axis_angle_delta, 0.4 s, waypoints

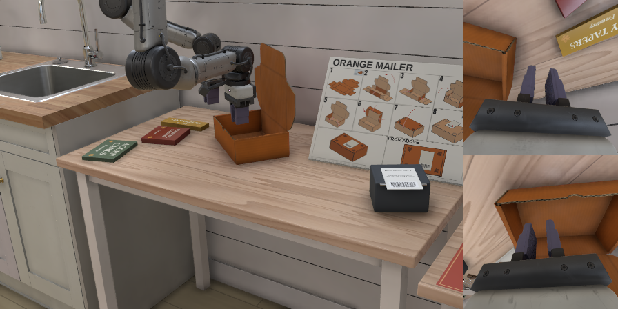R 194 -39 894, 0 0 -100, -50 86 0, 20. L 72 167 894, 0 0 -100, -50 87 0, 20. Base. Camera 432 -1580 1395, -16 92 -36, 99 15 -6

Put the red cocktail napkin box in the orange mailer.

right position: 0.0 0.1 0.0; rotation: 0.95 -0.30 0.01 0.1
left position: 0.0 0.0 0.0; rotation: 0.78 -0.62 -0.09 0.1
base: -0.5 0.2 11.4
